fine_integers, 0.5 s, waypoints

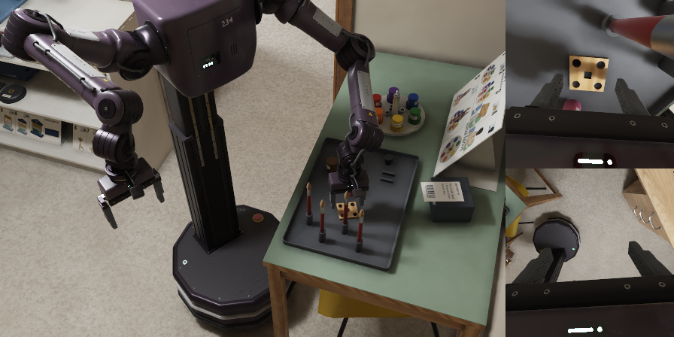R 425 -420 429, 0 0 -100, 0 -100 0, 110. L 478 179 48, 0 0 -100, -51 -86 0, 76. Base. Camera 1311 -625 1447, -59 35 -73, 57 82 -8
42476,-42035,42873,-31400,-16,25,11000,47802,17920,4785,-30282,8360,15,7560,0,0,0

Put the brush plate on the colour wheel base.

42441,-42038,42886,-31411,-14,7,11000,47861,18289,1729,-30316,8217,27,7560,1,-4,-1
